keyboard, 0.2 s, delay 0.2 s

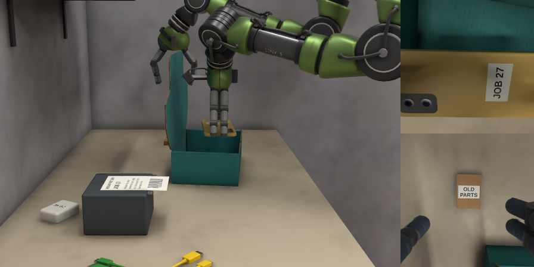R -75 171 1422, 0 99 14, 100 0 2, 76, tips 0 -47 146, 12 46 146, -12 46 147. L 45 245 1130, 0 100 0, 3 0 100, 126, tips 0 82 141, 12 -83 141, -12 -82 142. Base. Camera 363, 0 23 97, 100 0 0

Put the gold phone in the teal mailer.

L> f32 w1
